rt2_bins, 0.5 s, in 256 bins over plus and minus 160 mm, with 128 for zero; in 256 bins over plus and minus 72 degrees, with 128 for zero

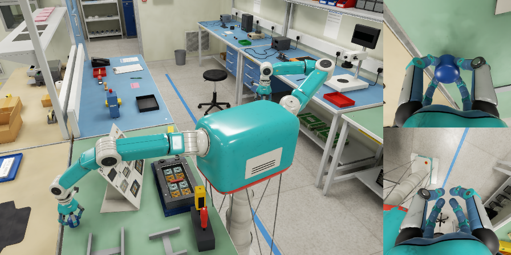R 301 -340 310, 0 0 -100, -56 -83 0, 17, tips 0 -15 123, 16 0 123, 0 15 123, -15 0 123. L 206 795 47, -1 0 -100, 19 -98 0, 38, tips 0 25 122, 26 0 122, 0 -26 122, -26 0 122. Base. Camera -822 681 1071, 76 -38 -53, -46 -89 -3

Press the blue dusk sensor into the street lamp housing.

0 128 128 128 128 128 128 221 128 128 128 128 128 128 128 128 128 128 128 128 133 115 221 127 128 114 207 128 128 128 128 128 128 128 128 128 128 128 128 128 128 128
